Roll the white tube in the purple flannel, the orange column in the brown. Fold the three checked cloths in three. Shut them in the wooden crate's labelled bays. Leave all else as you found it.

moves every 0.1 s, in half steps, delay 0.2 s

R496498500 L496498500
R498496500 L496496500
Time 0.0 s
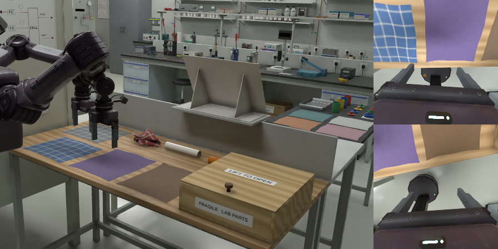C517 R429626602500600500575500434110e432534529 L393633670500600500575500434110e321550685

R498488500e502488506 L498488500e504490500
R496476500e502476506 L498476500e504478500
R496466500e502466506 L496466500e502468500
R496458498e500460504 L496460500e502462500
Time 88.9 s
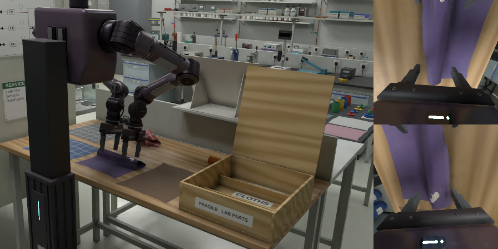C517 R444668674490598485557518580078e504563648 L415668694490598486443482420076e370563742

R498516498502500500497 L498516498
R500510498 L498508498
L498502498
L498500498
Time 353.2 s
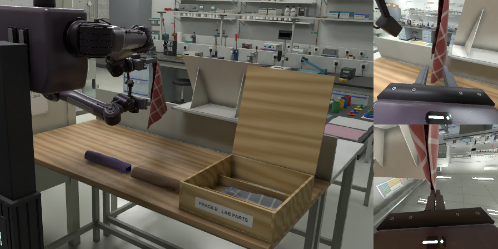C517 R465563740579486559440500580002e456533638 L456613715534521592594500465036e361590670

hold
hold
hold
hold
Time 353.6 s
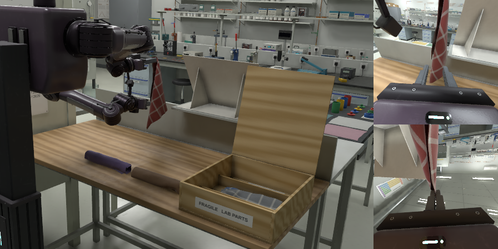C517 R465563740579486559440500580002e456533638 L456613715534521592594500465036e361590670

hold
hold
hold
hold
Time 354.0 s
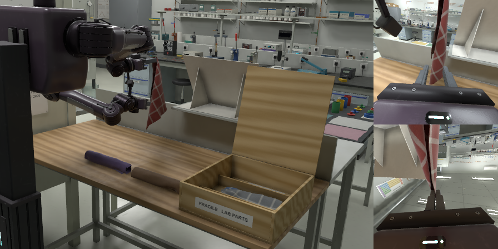C517 R465563740579486559440500580002e456533638 L456613715534521592594500465036e361590670

hold
hold
hold
hold
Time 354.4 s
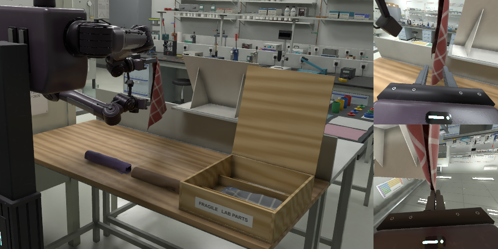C517 R465563740579486559440500580002e456533638 L456613715534521592594500465036e361590670

hold
hold
hold
hold
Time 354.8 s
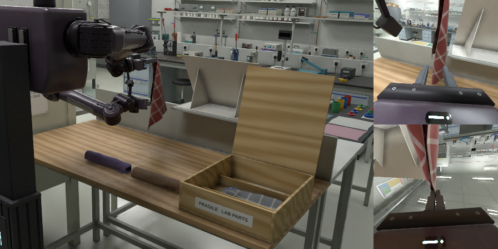C517 R465563740579486559440500580002e456533638 L456613715534521592594500465036e361590670

hold
hold
hold
hold
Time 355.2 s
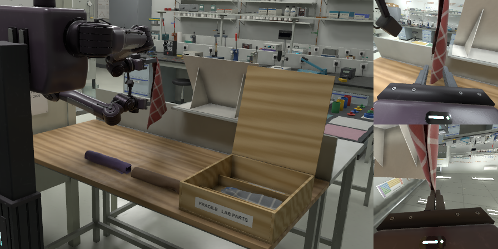C517 R465563740579486559440500580002e456533638 L456613715534521592594500465036e361590670

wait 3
L496498500
L494498504502504498497e482506501
L489500511502510498500e460510505
L483500517504516498500e443508514
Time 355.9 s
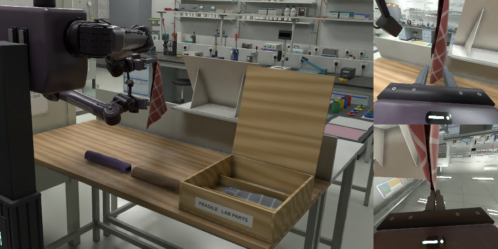C517 R465563740579486559440500580002e456533638 L455613715534521592594500465036e361590670

L478498524506520496500e432500527
L476500528506522496493e429488537
L480500529506522496500
L488500529504522496500
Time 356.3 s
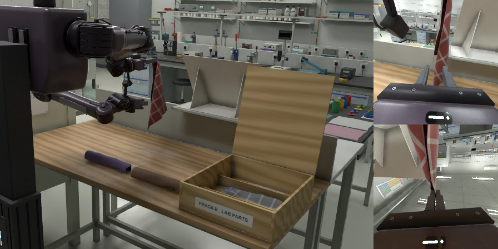C517 R465563740579486559440500580002e456533638 L452613719544518588589500455033e349591673

L498500532504520498500
L507500535504516498496
L518502533502512498500
L522502532502512498500
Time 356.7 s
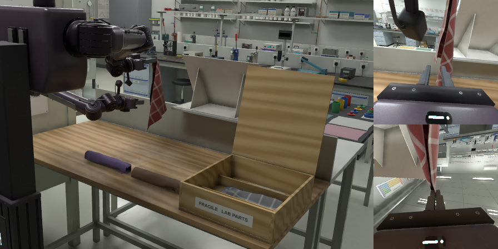C517 R465563740579486559440500580002e456533638 L449613727558514580581500442026e336587681

L520500528502510498500
L516500523502508500500
L511500515502506500500
L505498508
